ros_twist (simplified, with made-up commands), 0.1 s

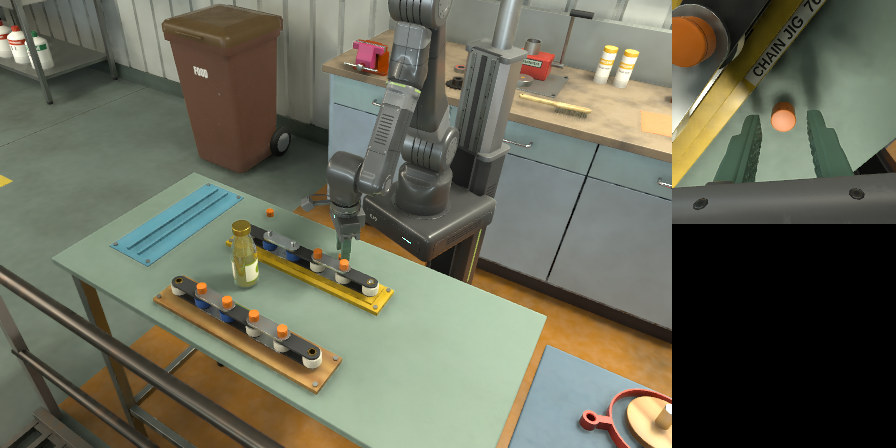R 380 38 891, 0 0 -100, -45 -89 0, 34. Base. Camera 1015 736 1689, -52 -60 -61, -77 64 3

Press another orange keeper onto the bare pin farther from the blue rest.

twist: {linear: {x: 0.005, y: 0.002, z: -0.048}, angular: {x: 0.00, y: 0.00, z: 0.00}}
gripper: {position: 0.034}
cmd_vel: {linear: {x: 0.000, y: 0.000}, angular: {z: 0.00}}
